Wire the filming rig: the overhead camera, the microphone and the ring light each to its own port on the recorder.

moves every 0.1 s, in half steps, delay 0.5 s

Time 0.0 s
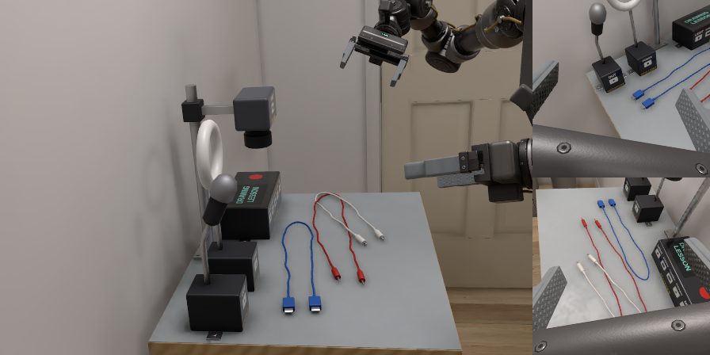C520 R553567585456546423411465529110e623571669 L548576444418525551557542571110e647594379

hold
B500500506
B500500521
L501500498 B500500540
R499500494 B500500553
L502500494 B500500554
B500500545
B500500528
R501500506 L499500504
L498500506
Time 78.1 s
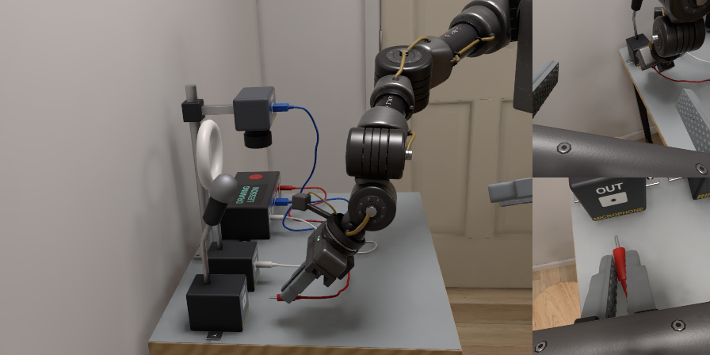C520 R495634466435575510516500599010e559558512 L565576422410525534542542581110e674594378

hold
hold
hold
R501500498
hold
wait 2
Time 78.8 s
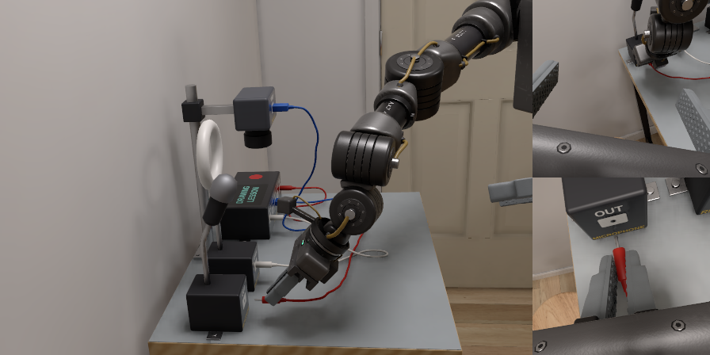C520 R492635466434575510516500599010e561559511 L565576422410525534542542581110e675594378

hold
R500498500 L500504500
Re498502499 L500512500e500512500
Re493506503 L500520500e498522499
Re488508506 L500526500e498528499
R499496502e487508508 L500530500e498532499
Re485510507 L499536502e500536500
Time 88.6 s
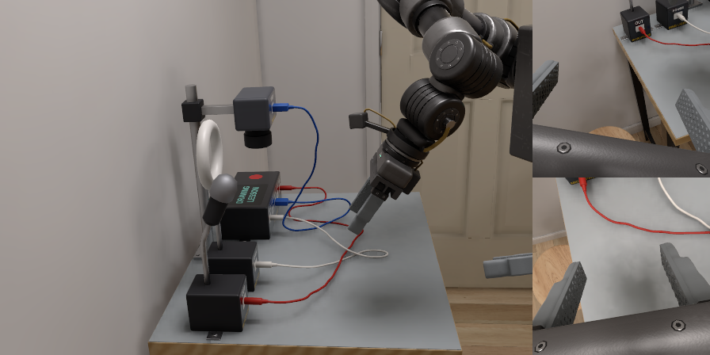C520 R528605473446584509517500599070e562520521 L565601422410525534542542580110e674619378

hold
hold
hold
hold
hold
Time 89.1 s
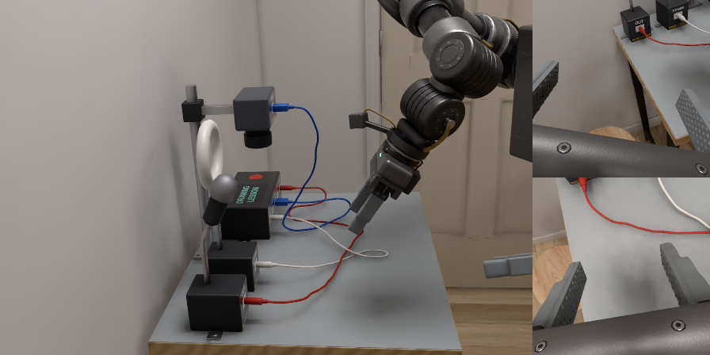C520 R528605473446584509517500599070e562520521 L565601422410525534542542580110e674619378

done
